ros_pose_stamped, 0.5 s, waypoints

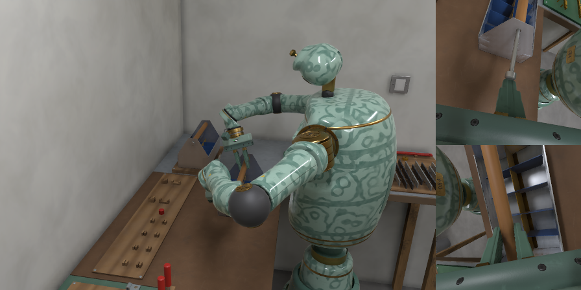R 361 -108 122, -37 23 -90, 93 16 -34, 20. L 311 177 119, -5 -66 -75, -97 -16 20, 0. Base. Camera -59 1295 786, 33 -87 -37, -93 -36 1
right_pose: {position: {x: 0.3611, y: -0.1080, z: 0.1216}, orientation: {x: -0.648, y: -0.728, z: 0.040, w: 0.220}}
right_gripper: {position: 0.0197}
left_pose: {position: {x: 0.3110, y: 0.1774, z: 0.1192}, orientation: {x: 0.736, y: -0.577, z: 0.198, w: 0.294}}
left_gripper: {position: 0.0000}
base: {forward: 0.0000, left: 0.0000, turn_left: 0.000}

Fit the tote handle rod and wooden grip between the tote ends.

right_pose: {position: {x: 0.3610, y: -0.1078, z: 0.1218}, orientation: {x: -0.649, y: -0.729, z: 0.037, w: 0.216}}
right_gripper: {position: 0.0004}
left_pose: {position: {x: 0.3182, y: 0.1232, z: 0.1151}, orientation: {x: 0.689, y: -0.514, z: 0.327, w: 0.392}}
base: {forward: 0.0001, left: 0.0000, turn_left: 0.000}
